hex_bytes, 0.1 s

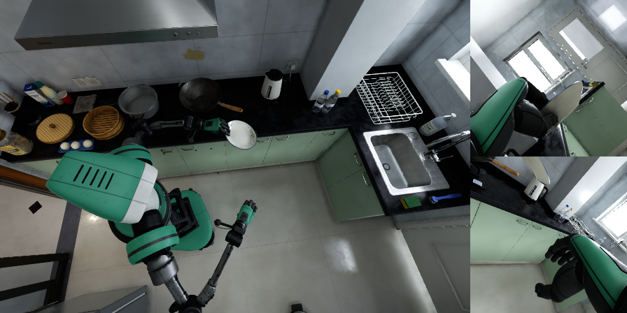R 72 1062 154, 16 94 30, 43 -34 84, 50, tips 15 14 125, 21 79 125, 4 79 125, -13 80 122, -27 82 109. L -28 925 543, 75 66 -5, -65 75 12, 0, tips 17 -36 123, 21 -50 125, 5 -47 124, -13 -46 122, -28 -48 109. Base. Camera 1617, 1 92 40, 100 -1 0

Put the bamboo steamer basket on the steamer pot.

8008008008008008007A4800800800800800800800800800800800800800800800800800800800800800FFF80080080080080080080080080080080080080480F7F675083A800
